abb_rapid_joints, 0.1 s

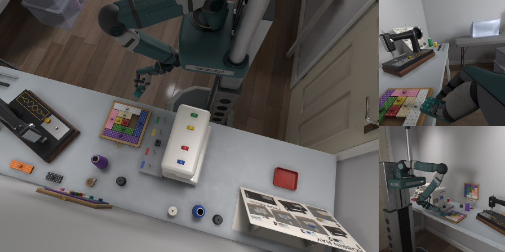R joints -25 89 134 -101 62, 338 173 99, 25 71 -66, 94 -33 1, 3, tips 16 32 125, 16 58 126, 7 44 67. Torso joints 838. Base. Camera 67 695 1141, 0 -33 -94, -99 -14 5
MoveAbsJ [-25.4,88.7,133.7,-100.9,61.7], vmax, fine, tool0;
g_MoveTo 3.3;
Set_thumb [15.7,32.3,124.5];
Set_index [16.3,57.5,125.8];
Set_middle [6.6,43.8,67.2];
Set_torso [837.6];
Set_base [0.0,0.0,0.0];

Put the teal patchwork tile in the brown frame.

MoveAbsJ [-32.3,86.3,130.3,-94.8,61.3], vmax, fine, tool0;
g_MoveTo 0.3;
Set_thumb [16.7,38.3,122.5];
Set_index [16.3,51.5,123.8];
Set_middle [6.6,43.8,67.3];
